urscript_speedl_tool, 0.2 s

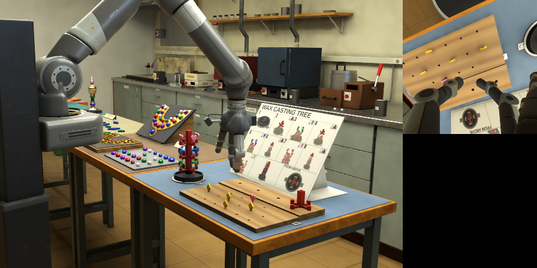R 110 373 1474, 0 100 3, -16 -3 99, 28, tips 0 -26 176, 30 125 157, 0 24 179, -30 125 157. Base. Camera 480, 0 19 98, 100 -1 0

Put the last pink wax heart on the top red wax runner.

speedl(in_tool([-0.060, -0.129, 0.054, 0.00, 0.04, -0.66]), a=5)
rq_move(209)
set_thumb([0.000, 0.000, 0.000])
set_index([0.000, 0.000, 0.000])
set_middle([0.000, 0.000, 0.000])
set_ring([0.000, 0.000, 0.000])
set_base([0.000, 0.000, 0.00])
